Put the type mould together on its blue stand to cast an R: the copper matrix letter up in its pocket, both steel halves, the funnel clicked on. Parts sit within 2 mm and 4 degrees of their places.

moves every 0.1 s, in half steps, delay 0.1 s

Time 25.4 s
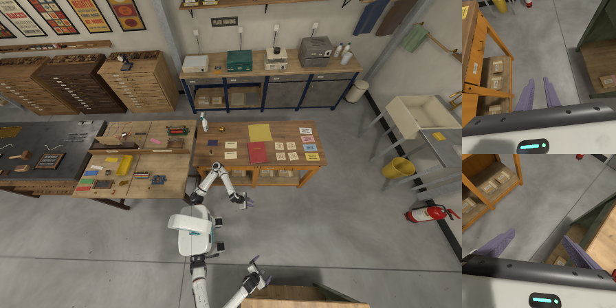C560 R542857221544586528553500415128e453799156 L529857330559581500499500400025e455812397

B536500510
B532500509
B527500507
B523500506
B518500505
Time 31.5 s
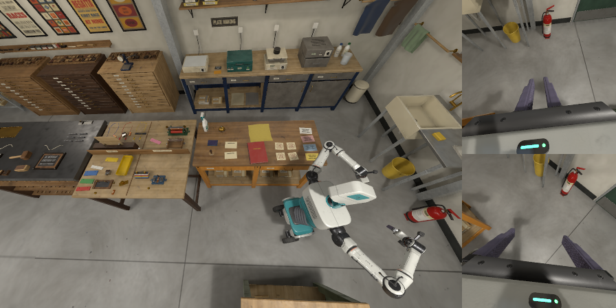C560 R797857272542586530558500418128e711799202 L778857380558581503505500400025e701812443

B556500502
B551500502
B545500501
B538500501
B530500501
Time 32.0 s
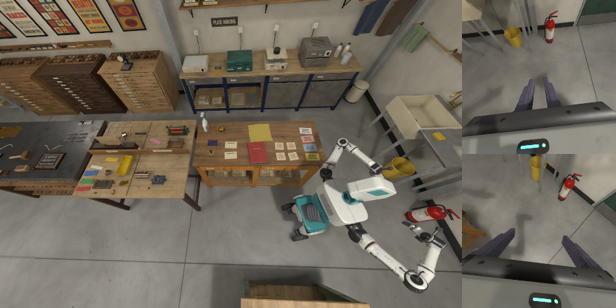C560 R826857278542586530558500419128e741799208 L807857386558581503506500400025e729812449

B523500501
B515500500
B507500500
B503500501
B503500502
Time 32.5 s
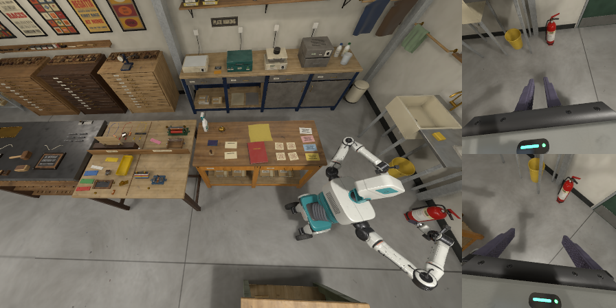C560 R838857281542586530558500419128e753799210 L818857389558581503506500400025e740812451

B507500504
B511500507
B514500510
B518500512
B521500514
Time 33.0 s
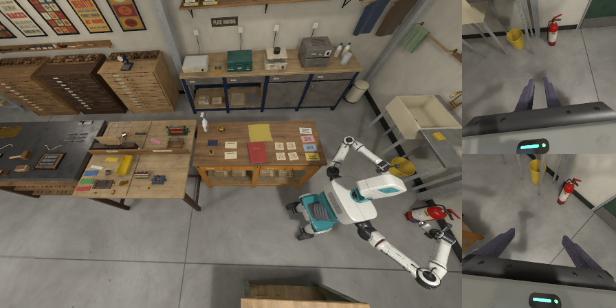C560 R842857284541586531560500420128e759799212 L821857392558581505508500400025e742812452

B524500516
B527501518
B530501520
B533501522
B536500524
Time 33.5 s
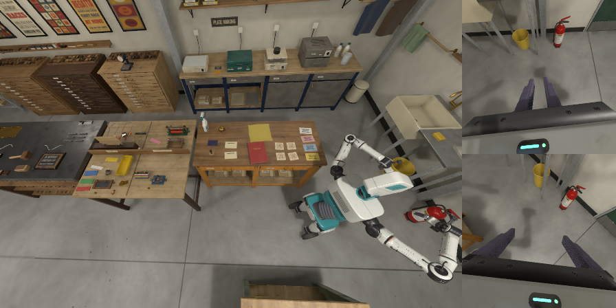C560 R858857297539586534565500424128e780799220 L830857403558581508514500401025e747812458

R500500502 B539501526
B542501528
B545501530
L500500502 B547501532
B550502533
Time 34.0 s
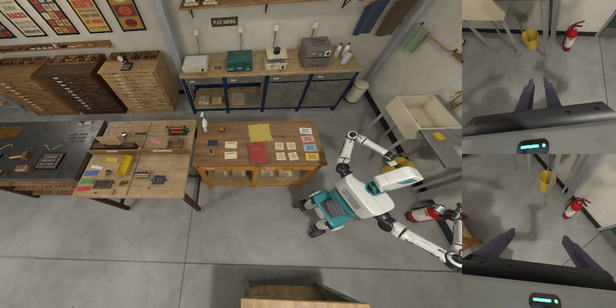C560 R882857319536586538573500431128e812799234 L843857422557581514524500403025e755812468

B552502535
B555502537
B557502538
B559502540
B561502541
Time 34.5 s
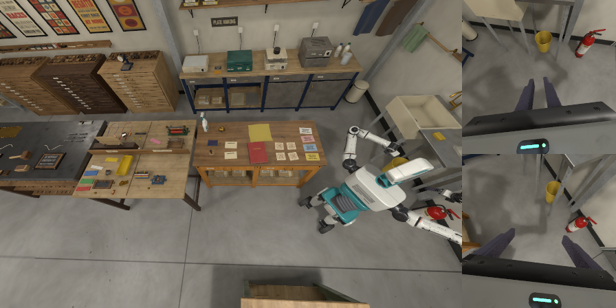C560 R910857352530586542581500442128e852799258 L857857448554581522537500407025e763812482

R500500502 B563502542
B565503543
B567503545
B568503546
L498502500 B570503547
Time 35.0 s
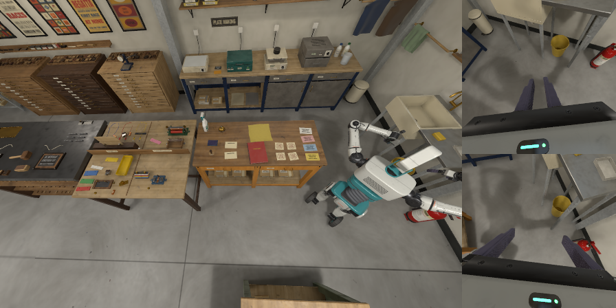C560 R937857396523586546590500456128e896799294 L869857482550581530552500415025e771812500

B571503548
B572503548
B573503549
B573503549
B574504550
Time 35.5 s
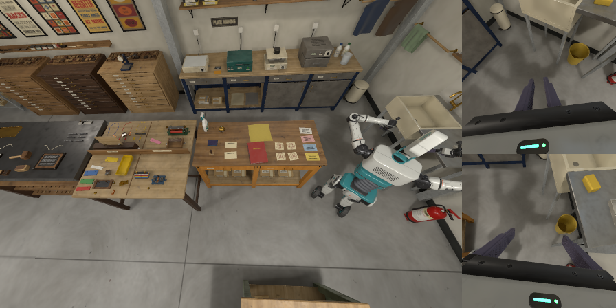C560 R959857450514586550596500473128e937799343 L875857522544581539567500426025e776812522

B575504550
B575504550
L500500502 B575503551
B576503551
B576503551
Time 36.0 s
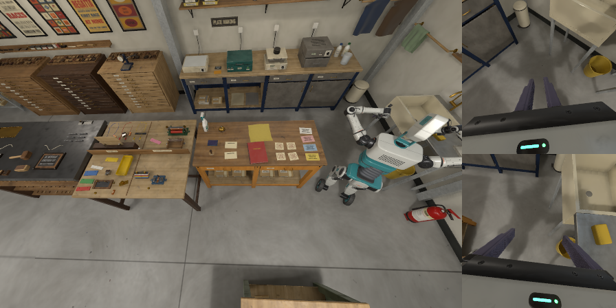C560 R970857510504586552600500492128e969799400 L874857565535581547580500440025e777812545

B575504550
B575504550
B574503550
B573503549
B573503549
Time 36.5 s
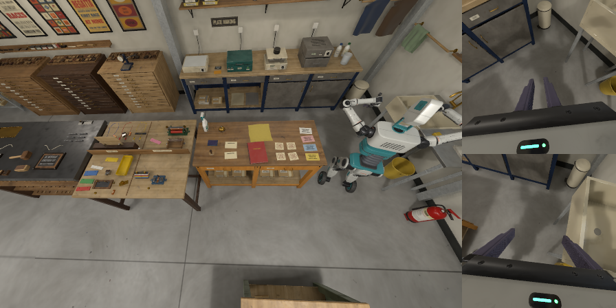C560 R970857565495586551600500510128e990799463 L866857602527581552589500455025e773812568

B572503548
B571503548
B569503547
B568503546
B567503544
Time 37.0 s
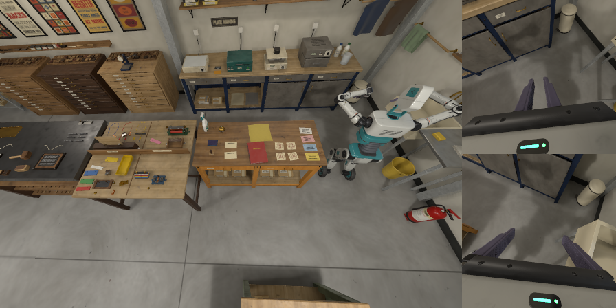C560 R960857623485586550596500528128e998799526 L851857640516581556596500472025e766812589

B565503543
B563503542
B561502541
B559502540
B557502538
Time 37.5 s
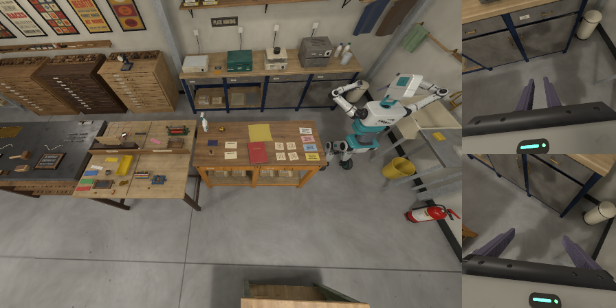C560 R939857677477586546589500545128e995799582 L829857674506581558600500490025e756812607

B555502537
B552502535
B549501533
B547501531
B545501530
